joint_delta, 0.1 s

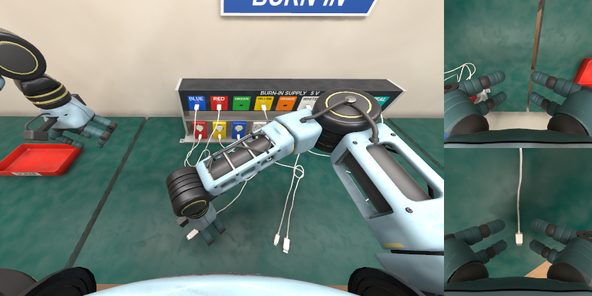R joints 97 1 -103 118 89 -79 -103, 250 55 42, 3 -4 -100, -77 -63 0, 33, tips 19 -25 109, 19 25 110, -19 25 109, -19 -25 109. L joints 134 77 -117 113 105 -102 -54, 400 347 211, 0 0 -100, -1 100 0, 34, tips 19 25 110, 19 -25 109, -19 -25 109, -19 25 110. Torso joints 623. Base. Head 0 50. Camera 130 2 519, 64 0 -77, 0 -100 0

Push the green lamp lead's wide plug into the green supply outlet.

R495490495496491505501501t500500500i500500500m500501500r500499500 L500500500500500500500501t500500500i500500500m500500500r500500500 B500500500 E500500
